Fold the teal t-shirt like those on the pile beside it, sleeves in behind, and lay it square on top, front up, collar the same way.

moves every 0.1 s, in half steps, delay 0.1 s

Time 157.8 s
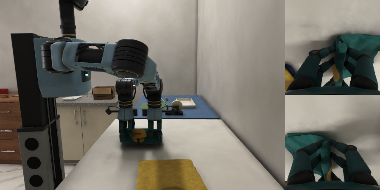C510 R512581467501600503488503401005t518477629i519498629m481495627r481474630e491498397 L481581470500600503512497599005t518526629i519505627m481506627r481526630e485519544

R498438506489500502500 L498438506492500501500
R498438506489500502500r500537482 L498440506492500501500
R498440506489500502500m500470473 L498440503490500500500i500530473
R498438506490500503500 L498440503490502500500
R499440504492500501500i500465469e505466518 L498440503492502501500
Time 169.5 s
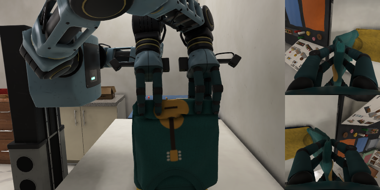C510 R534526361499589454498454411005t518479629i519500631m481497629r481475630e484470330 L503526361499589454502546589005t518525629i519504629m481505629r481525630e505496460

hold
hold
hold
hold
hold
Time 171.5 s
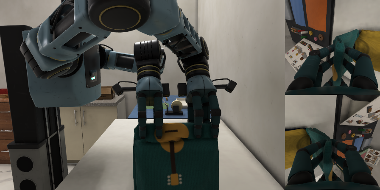C510 R534540361499582443499443418005t518479629i519500631m481497629r481476630e490474334 L503540361499582443501557582005t518525629i519504629m481504629r481525630e508506468

R498512540498500499500 L498512540497500500500
R499510543 L499510543
R499510546 L498510545
R499510546497500500500 L498510545
R499512543 L498512545
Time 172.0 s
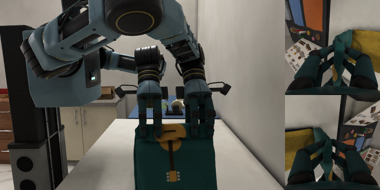C510 R535543370499581442499442419005t518480629i519500631m481497629r481476630e496474340 L503543370499581441501559581005t518525629i519504629m481504629r481525630e511509477

R497512542 L497512542
R498514540 L498514540497500500500
R498516540 L497516539
R498518538 L500518539
R498518538498500499500 L500520539
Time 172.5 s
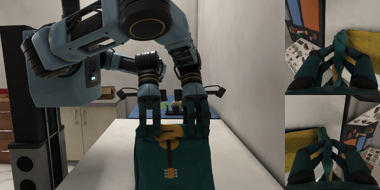C510 R535546378499581441499441419005t518480629i519500631m481497629r481476630e500476347 L504546378499580441501559580005t518525629i519504629m481504629r481525630e512512486

R498520538 L498520538
R498520538 L498522538
R498522538e518510540 L498522538
R499524536497500500500 L499524536
R497524535 L497524535497500500500
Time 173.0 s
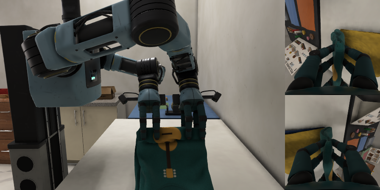C510 R535551386499580440498440420005t518480629i519500631m481497629r481476630e504479354 L504551386499580440501560580005t518525629i519504629m481504629r481525630e512515494

R499524533 L499524533
R499524533 L499526533
R500526532 L498526530
R498528530t500526489 L498528530
R498528530498500499500 L498528530498500499500
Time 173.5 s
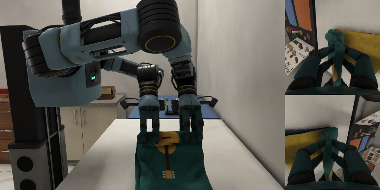C510 R535557393499580439499439420005t518480629i519500631m481497629r481476630e507482362 L504557393499580440501560580005t518525629i519504629m481504629r481525630e511518502

R498528530m500466470 L498530530
R498530530 L496530529
R498530528r500537481 L499530529e493506531
R498530528m500466469 L498532528
R499530526 L498530528497500500500
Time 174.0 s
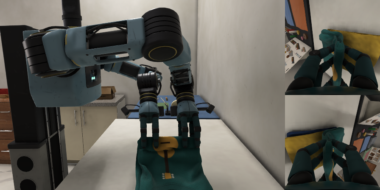C510 R535563399499579439498439421004t519480629i519501631m481497629r481476630e509486368 L504563399499579439501561579005t518525629i519504629m481504629r481525630e509521508

R498530528 L498532528
R498530528 L498530528
R498530528 L499530526
R499532526498498499500 L499532526
R499532526 L499532526
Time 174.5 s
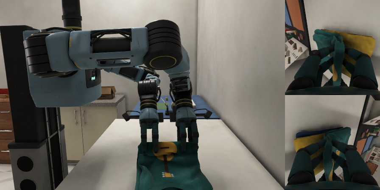C510 R535569405499579439498439421004t519480629i519501631m481497629r481476630e510491375 L504569405499579438501562579005t518525629i519504629m481504629r481525630e506523515

R498530523 L500530524
R499526522500500500500 L498526523
R498522516 L497522518
R498516513 L498516513
L498510506
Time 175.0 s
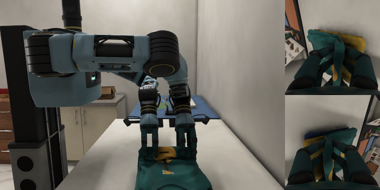C510 R535576409499579438499438421005t519480629i519501631m481497629r481476630e511496381 L504575410499578438501562578005t518525629i519504629m481504629r481525630e504525519

hold
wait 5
L500500497
hold
hold
hold
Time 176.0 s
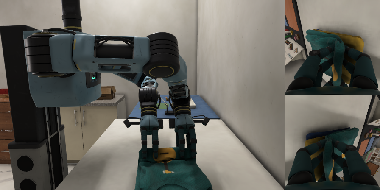C510 R535577410499579438499438421005t519480629i519501631m481497629r481476630e510497382 L504577410499579438501562579005t518525629i519504629m481504629r481525630e503525520

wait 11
R499502502 L496500502
R498504503 L497502505501500498500
R497504505502500501500 L495504507
R497504505 L495504507
R497504505 L495504507502500501500
R498506506 L497504505
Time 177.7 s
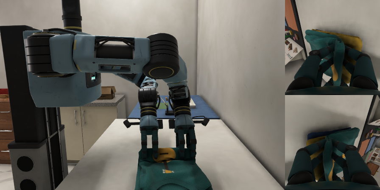C510 R535578411499579439499439421005t519480629i519501631m481497629r481476630e510498382 L504578411500579439501561579005t518525629i519504629m481504629r481525630e503526521

R497506508503500500500 L498506506503502500500
R497506505 L497506508
L497504505
R497502500
hold
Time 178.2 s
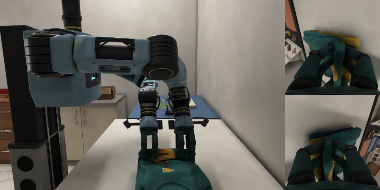C510 R535579412499580440499440420005t519480629i519501631m481497629r481476630e510498383 L504579412499580440502560580005t518525629i519504629m481504629r481525630e503525521

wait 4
Ri500462466
Rt500519493i500473478m500477481r500529488 Lt501480494i500522482m500521482r500468486
R497498500502502501500t500503500i500502496m500506498r500510498 L497498500502500501500t501495499i500493498m500492498r500488497
Rt500490502i500528500m500531502r500494501 L499498502t500506502i500468502m500467502r500505501
R499496502t500487502i500532500m500535502r500490502 L499498502503498500500t500510502i500464502m500464502r500510501
R499496502503500500500t500486501i500532499m500534500r500487501 L499498502503498500500t500511502i500466500m500466500r500513501
Rt500494500i500515499m500516499r500493500 L498498503t500505501i500484500m500484500r500507501
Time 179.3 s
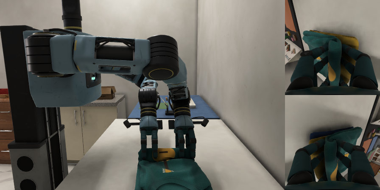C510 R535579413498580440499440420032t519472631i519520631m481520631r481473631e510499383 L504579413499580441502559580033t519529631i519480631m481480631r481527631e503525521

R499496502503500500500t500499500i500504500m500504500r500498500 L498498503502500501500t500501500i500496500m500496500r500502500
R498498503503500500500i500498500m500498500r500502500 L498498506503500500500i500502500m500502500
R499498504t500505500i500492500m500492500r500508500 L498498506503500500500t500497499i500505500m500505500r500495499
R498498506503500500500t500509499i500486498m500486498r500514498 L498498506504500501500t500493499i500510499m500510499r500489499
R498498506506500499500t500509499i500486498m500486498r500514498 L499500509504500501500t500491498i500513498m500513498r500486498
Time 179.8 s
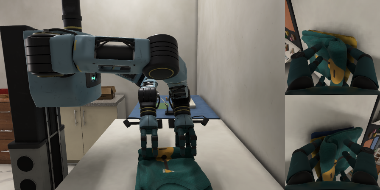C510 R535578413499581442499442419049t519468631i519533631m481533631r481468631e510498382 L504578414499581442501558581051t519533631i519466631m481466631r481533631e503525521

R498500510508500499500i500491499m500491499r500509498 L499500512507500500500t500493499i500509499m500508499r500491499
R498500516510500500500t500504500r500504500 L498500516510500500500t500495500m500504500
R498500523513500499500 L498500523513500499500i500501500
R499500526514500500500i500500501m500500501r500500501 L498500528514500500500r500500501
R499500529514500500500i500501501m500501501 L498500530514500500500i500499501
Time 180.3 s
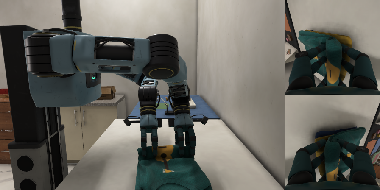C510 R535579416499585447498447415026t519478630i519520629m481520629r481481630e510498382 L504578417499585447501553585030t519523630i519477630m481477630r481521630e504523522

R498500530514500500500t500489501i500513502m500513502r500486502 L498500530516500499500m500499501
R498500530516500499500i500513501m500512501r500486501 L498500528516500499500
R498500528516500499500 L499500526517500500500
R499498526517500500500 L499500526517500500500t500500501
R499498526517500500500r500498500 L499500526517500500500r500501500
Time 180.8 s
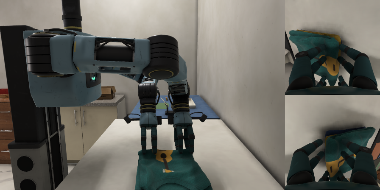C510 R535579423499590456498456410047t519468631i519531631m481531631r481469631e510498382 L504579423499590456501544590030t519523630i519476631m481476631r481521631e504521523

R500498524517500500500 L497500525517500500500t500510500i500491500m500491500r500512500
R499500522516500499500 L498500523516500499500t500510500
R497500518513500499500 L499500519513500499500e508484496
R498500513510500500500 L498500513510500500500r500504500
hold
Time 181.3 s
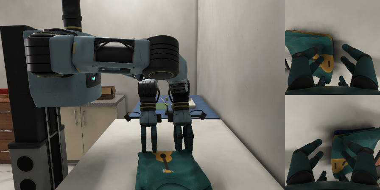C510 R535579429499594467498467406050t519467631i519533631m481533631r481467631e510499380 L504579429500594467501533594047t519532631i519469631m481468631r481531631e505518523

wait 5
R497500498
hold
hold
hold
R498490499t500488500i500512500m500512500r500488500 L497490500502500501500t500512500i500488500m500488500r500512500
R500478497503500500500t500476500i500524500m500524500r500476500 L497480500t500524500i500476500m500476500r500524500
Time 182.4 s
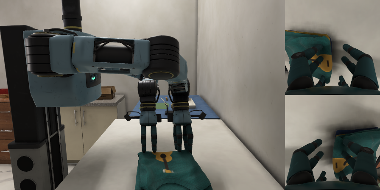C510 R535579429499595469498469405050t519467631i519533631m481533631r481467631e510499380 L504579430499595469501531595049t519533631i519468631m481467631r481533631e506517523

R500464497504500501500t500470500i500531500m500531500r500469500 L496466502504500501500t500530500i500468500m500469500r500531500
R502454497507500500500 L496456502507500500500i500476500
R502444497509500501500 L495444504509500501500t500511499
R503438495510500502500 L493438503510502502500
R505434496 L492434501t500501500r500502500
